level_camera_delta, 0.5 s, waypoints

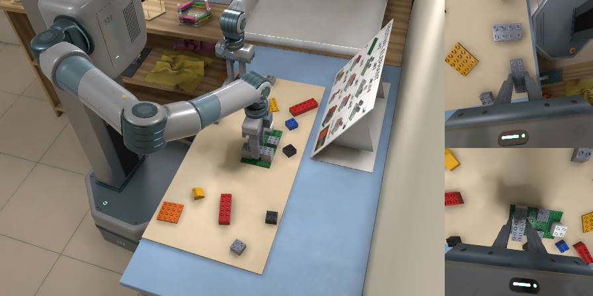R 20 1093 929, 0 100 0, 34 0 94, 38. L -38 1117 1278, 0 100 0, -91 0 41, 30. Camera 1142, -6 76 65, 100 8 0

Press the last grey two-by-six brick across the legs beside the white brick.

R494472491500507500500 L509468467500520500470
